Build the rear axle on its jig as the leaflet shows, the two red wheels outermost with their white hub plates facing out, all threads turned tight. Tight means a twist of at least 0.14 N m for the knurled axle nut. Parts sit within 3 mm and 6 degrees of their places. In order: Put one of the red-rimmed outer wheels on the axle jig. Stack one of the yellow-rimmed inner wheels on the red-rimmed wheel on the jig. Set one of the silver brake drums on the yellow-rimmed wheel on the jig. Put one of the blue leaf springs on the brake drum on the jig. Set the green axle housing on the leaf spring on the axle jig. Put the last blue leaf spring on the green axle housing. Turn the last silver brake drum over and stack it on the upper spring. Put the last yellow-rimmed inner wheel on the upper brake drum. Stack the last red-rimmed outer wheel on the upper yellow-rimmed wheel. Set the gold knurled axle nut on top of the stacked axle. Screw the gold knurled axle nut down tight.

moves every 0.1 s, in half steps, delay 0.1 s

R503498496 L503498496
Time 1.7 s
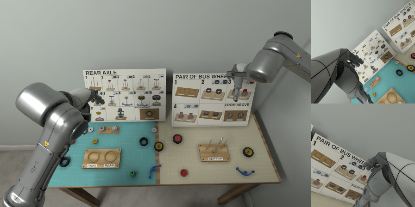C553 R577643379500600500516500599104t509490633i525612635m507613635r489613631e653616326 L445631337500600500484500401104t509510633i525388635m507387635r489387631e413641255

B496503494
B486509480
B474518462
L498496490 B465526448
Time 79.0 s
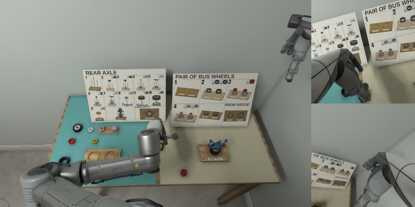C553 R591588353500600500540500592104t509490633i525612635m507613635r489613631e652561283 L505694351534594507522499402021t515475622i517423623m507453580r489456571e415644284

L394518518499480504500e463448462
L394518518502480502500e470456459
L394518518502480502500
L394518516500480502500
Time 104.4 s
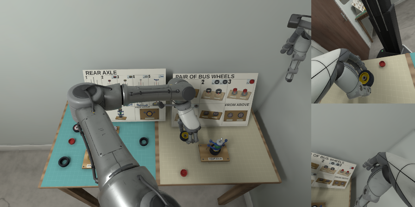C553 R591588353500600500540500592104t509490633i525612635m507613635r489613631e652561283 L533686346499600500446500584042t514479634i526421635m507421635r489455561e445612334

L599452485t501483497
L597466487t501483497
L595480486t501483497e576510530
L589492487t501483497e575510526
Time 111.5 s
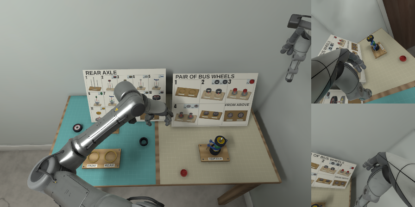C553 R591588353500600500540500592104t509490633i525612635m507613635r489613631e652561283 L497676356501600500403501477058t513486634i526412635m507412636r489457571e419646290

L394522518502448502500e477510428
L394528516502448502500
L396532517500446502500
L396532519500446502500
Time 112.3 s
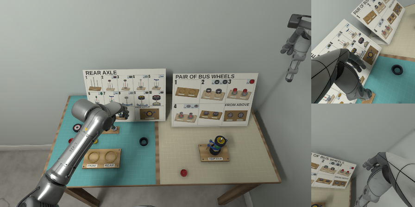C553 R591588353500600500540500592104t509490633i525612635m507613635r489613631e652561283 L451688365501600500447501415058t513486634i526412635m507412636r489457571e412651263

L396534517500446502500
L396532519500446502500
L398532519500446502500
L398534517502446502500
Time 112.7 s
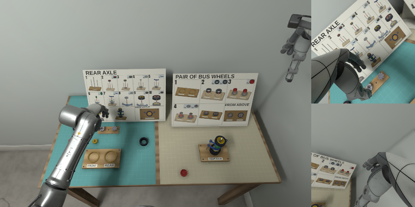C553 R591588353500600500540500592104t509490633i525612635m507613635r489613631e652561283 L429695369501600500484500401058t513486634i526412635m507412636r489457571e416657258

L398534517501446504500
L398532519499448504500
L402532519500448502500
L408530518500450502500
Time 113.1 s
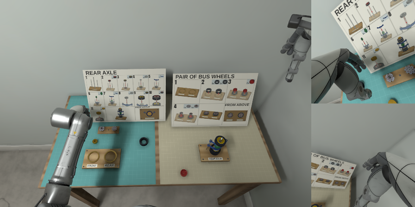C553 R591588353500600500540500592104t509490633i525612635m507613635r489613631e652561283 L406701374501600500523499403058t513486634i526412635m507412636r489457571e420662261

L423526515500458502500
L440520511499466504500
L459514506501476504500
L475510504502484502500
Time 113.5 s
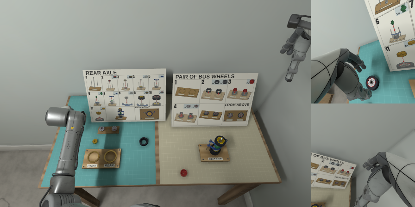C553 R591588353500600500540500592104t509490633i525612635m507613635r489613631e652561283 L390706377501600500550499413058t513486634i526412635m507412636r489457571e423665268

L491506503
hold
hold
L503498496
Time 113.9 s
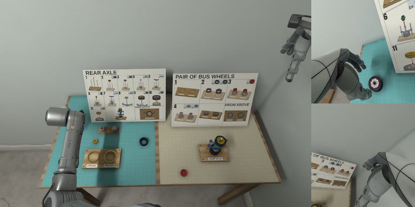C553 R591588353500600500540500592104t509490633i525612635m507613635r489613631e652561283 L387708377500600500554500416058t513486634i526412635m507412636r489457571e425665271

L503500496
L502512498
L504526501
L506538501
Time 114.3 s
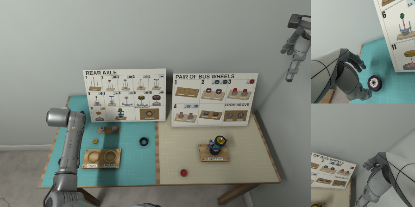C553 R591588353500600500540500592104t509490633i525612635m507613635r489613631e652561283 L388710377500600500554500416058t513486634i526412635m507412636r489457571e425666271

L506542501
L506538501
L504532499
L502524498
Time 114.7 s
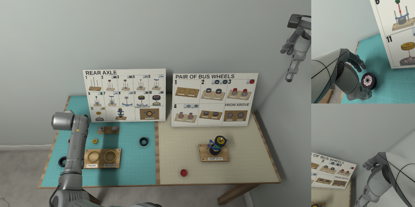C553 R591588353500600500540500592104t509490633i525612635m507613635r489613631e652561283 L389719378500600500554500416058t513486634i526412635m507412636r489457571e428668272

L502520498t500498500i500502500m500502500
L502512498t501495500i500505500m500506500
Lt501492500i500509500m500509500
Lt501495500i500505500m500506500
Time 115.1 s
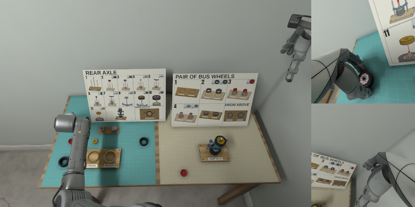C553 R591588353500600500540500592104t509490633i525612635m507613635r489613631e652561283 L389723378500600500554500416051t513483634i526416635m507416636r489457571e430670272

Lt501496500i500505500m500506500
L501498496i499501500m500502499
Lt501491498i499504499m500505498r500500498
L500496498t501485497i499506499m500507498r500500497
L502484498t501484497i499507499m500508498r500500497
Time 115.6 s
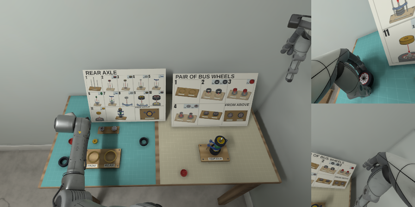C553 R591588353500600500540500592104t509490633i525612635m507613635r489613631e652561283 L389723378500600500554500416044t514480634i525421635m507420635r489457570e430670272

L502468498t501484497i499508499m500509498r500500497
L505444497t501484497r500500497
L513424494500504500500t501484497r500500497
L534416491500514500500t501484497r500500497
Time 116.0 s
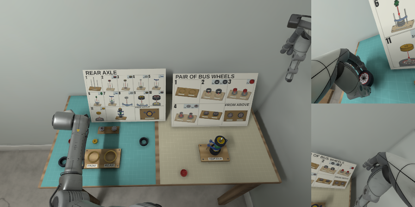C553 R591588353500600500540500592104t509490633i525612635m507613635r489613631e652561283 L389715378500600500553500415042t514479634i525421635m507420635r489456566e428669272

L557422486498522500500t501484497r500499497
L582440480498532500500t501484497r500499497
L601460477500540500500t501484497r500499497
L611474476500542498500t501484497r500499498
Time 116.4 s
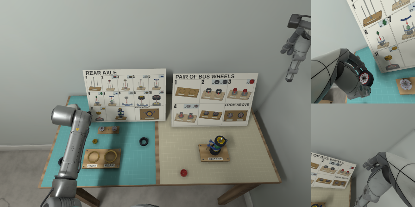C553 R591588353500600500540500592104t509490633i525612635m507613635r489613631e652561283 L403701375499600500537501407042t514479634i525421635m507420635r489456563e424666266

L613478475498544498500t500484497
L613480475498544498500t500484497r500498499
L613480475498544498500t500484497
L613480475498544498500t500484497i500508499
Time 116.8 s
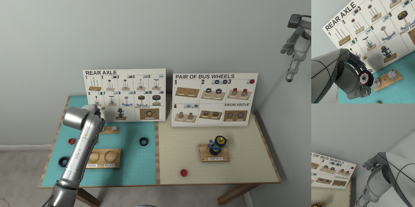C553 R591588353500600500540500592104t509490633i525612635m507613635r489613631e652561283 L426696371499600500507501400042t514479634i525421635m507420635r489454561e422665260

L613478477498544498500t500484497
L613478477498544498500t500484497
L613480475500544498500t500484497
L613480475501544496500t500484497m499508498
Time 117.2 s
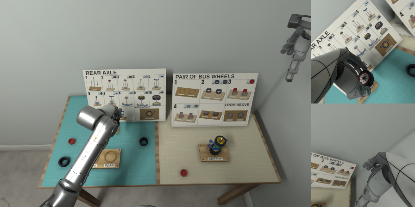C553 R591588353500600500540500592104t509490633i525612635m507613635r489613631e652561283 L450692366499600500475500403042t514479634i527421636m507421635r489453560e420663260

L613478477499544496500t500484497
L613478477498544498500t500484497
L613480475498544498500t500484497
L613480475500544498500t500484497
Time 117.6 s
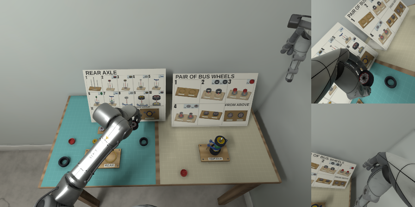C553 R591588353500600500540500592104t509490633i525612635m507613635r489613631e652561283 L473689362499600500446500416042t514479634i527421636m506421635r489453560e419661265

L613478475500544498500t500484497e515498559
L613478475500544498500t500484497i498508498e522500566
L613480475498544498500t500484497e527498573
L613480477498544498500t500484497e535498578
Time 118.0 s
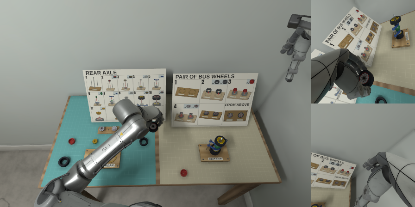C553 R591588353500600500540500592104t509490633i525612635m507613635r489613631e652561283 L497685357499600500423500437042t514479634i526421636m506422635r489453560e422660277

L613478477500544498500t500484497e542500581
L613478475500544498500t500484497e550502581
L613478475500544498500t500484497e560502584
L615478475498544498500t500484497e568502585
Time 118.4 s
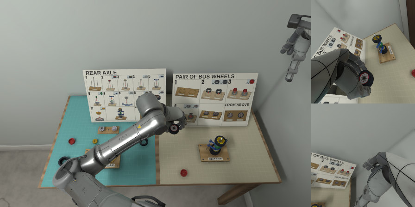C553 R591588353500600500540500592104t509490633i525612635m507613635r489613631e652561283 L520681352499600500407499464041t514479634i526421635m506422635r489453560e430660293

L615478475498544498500t500484497e578502585
L613480477500544498500t500484497e583502577
L613484477500544498500t499484497m501506498e592500573
L607490476500540498500t499484497e591500565
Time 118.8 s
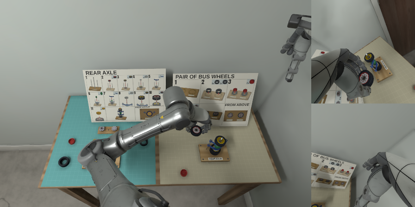C553 R591588353500600500540500592104t509490633i525612635m507613635r489613631e652561283 L544677348499600500400499495041t514479634i526421635m506423635r489453560e445660310

L599496477500536498500t499484497e589500554
L586502481500534498500t499484497e580502543
L573504483500530498500t499484497e572500531
L555504486500520498500t499484497
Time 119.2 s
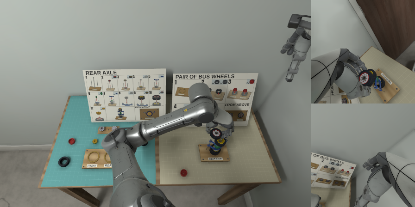C553 R591588353500600500540500592104t509490633i525612635m507613635r489613631e651561283 L564678344500600500402500522042t514479634i526421635m507422635r489453560e463660322

L536502489500512500500t499484497
L517502493500506500500t499484497
Lt499484497
Lt499484497
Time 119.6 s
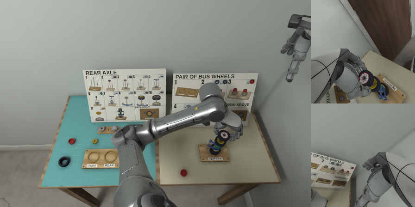C553 R591588353500600500540500592104t509490633i525612635m507613635r489613631e652561283 L570678342499600500405500530042t514479634i526421635m507421635r489453560e471660325

Lt499484497
Lt499484497
L500506498t499484497
L500514498t499484497
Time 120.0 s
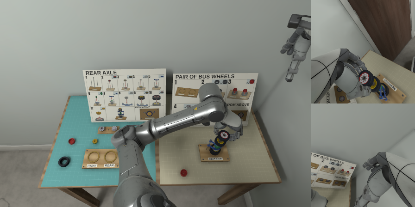C553 R591588353500600500540500592104t509490633i525612635m507613635r489613631e652561283 L570678342500600500405500530042t514479634i526421635m507421635r489453560e471660325

L500518498t499484497
L500518498t499484497
L500520498t499484497
L501524496t499484497
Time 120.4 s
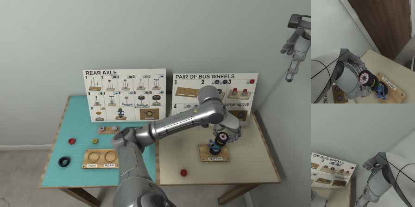C553 R591588353500600500540500592104t509490633i525612635m507613635r489613631e652561283 L570683343500600500405500530042t514479634i526421635m507421635r489453560e471661323

L501524496t499484497
L502520498t499488498i499506499m500506499
L502512498t500496500i500502500m500502500
Lt500501500i500499500m500499500
